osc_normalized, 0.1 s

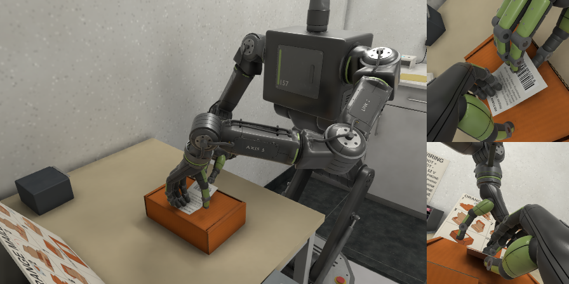R 479 -3 911, 78 40 -48, 52 1 85, 25, tips 15 24 125, 21 65 126, 4 64 125, -12 65 122, -27 67 110. L 546 40 892, -4 24 -97, -18 95 24, 53, tips 15 -13 124, 22 -82 125, 4 -80 126, -13 -81 121, -28 -83 109. Base. Camera 956 596 1402, -58 -68 -44, -75 66 -2

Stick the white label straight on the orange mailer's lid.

[0.000, 0.000, 0.000, 0.000, 0.000, 0.000, 0.48, 0.000, 0.000, 0.000, 0.000, 0.000, 0.000, 0.000, 0.000, 0.000, 0.000, 0.000, 0.000, 0.000, 0.000, 0.000, 0.000, 0.000, 0.000, 0.000, 0.000, 0.000, -0.20, 0.000, 0.000, 0.000, 0.000, 0.000, 0.000, 0.000, 0.000, 0.000, 0.000, 0.000, 0.000, 0.000, 0.000, 0.000, 0.000, 0.000, 0.000]
